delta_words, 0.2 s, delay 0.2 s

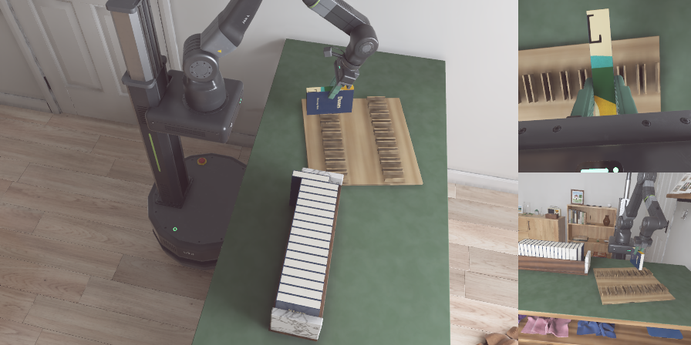R 247 1119 1194, -35 94 -1, 0 1 100, 24. Base. Camera 1281, 0 80 60, 100 0 0

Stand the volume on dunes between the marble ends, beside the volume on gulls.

R left 62 up 28 near 62 tipnear 1 cw 2 tipright 16 close 24 B500500500
